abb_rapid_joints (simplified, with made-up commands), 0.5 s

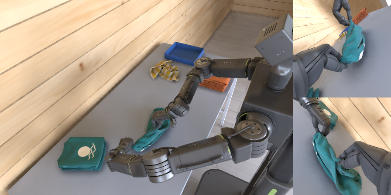R joints 74 7 -97 99 30 -81 89, 483 104 105, 8 1 -100, 98 19 8, 0, tips 11 36 104, 18 43 106, 1 43 106, -10 38 102, -24 40 92. L joints 79 43 -126 57 10 55 58, 561 235 36, 10 -41 -91, -22 88 -42, 0, tips 14 -30 105, 17 -45 106, 4 -42 106, -10 -38 102, -23 -40 92. Torso joints 743. Base. Camera 131 719 981, 40 -61 -68, -86 -51 -5
T_ROB_R: MoveAbsJ [73.9,7.3,-97.0,99.3,30.5,-80.7,88.7], v10, fine, tool0;
T_ROB_R: g_MoveTo 0.0;
T_ROB_R: Set_thumb [11.5,35.6,104.4];
T_ROB_R: Set_index [18.2,42.9,105.8];
T_ROB_R: Set_middle [1.1,42.6,105.8];
T_ROB_R: Set_ring [-10.1,38.0,102.3];
T_ROB_R: Set_little [-23.5,39.6,91.9];
T_ROB_L: MoveAbsJ [78.6,43.2,-125.6,56.7,10.0,55.4,58.4], v10, fine, tool0;
T_ROB_L: g_MoveTo 0.5;
T_ROB_L: Set_thumb [14.2,-30.4,105.4];
T_ROB_L: Set_index [17.4,-44.7,106.2];
T_ROB_L: Set_middle [3.6,-42.3,105.9];
T_ROB_L: Set_ring [-10.4,-38.4,102.5];
T_ROB_L: Set_little [-23.2,-40.0,91.7];
Set_torso [743.2];
Set_base [0.0,0.0,0.0];

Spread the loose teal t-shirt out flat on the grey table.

T_ROB_R: MoveAbsJ [84.4,7.1,-102.6,105.3,42.9,-72.7,85.5], v100, fine, tool0;
T_ROB_R: g_MoveTo 0.5;
T_ROB_R: Set_thumb [16.7,67.1,86.5];
T_ROB_R: Set_index [15.5,23.1,95.8];
T_ROB_R: Set_middle [3.8,32.4,100.4];
T_ROB_R: Set_ring [-10.5,38.8,102.2];
T_ROB_R: Set_little [-23.4,40.3,91.8];
T_ROB_L: MoveAbsJ [78.8,43.3,-125.7,56.9,9.9,55.3,58.5], v10, fine, tool0;
T_ROB_L: g_MoveTo 0.4;
T_ROB_L: Set_thumb [17.5,-65.6,86.6];
T_ROB_L: Set_index [15.8,-23.1,96.0];
T_ROB_L: Set_middle [4.0,-32.0,100.1];
T_ROB_L: Set_ring [-10.4,-39.0,102.4];
T_ROB_L: Set_little [-23.4,-40.2,91.7];
Set_torso [742.3];
Set_base [0.0,0.1,0.0];
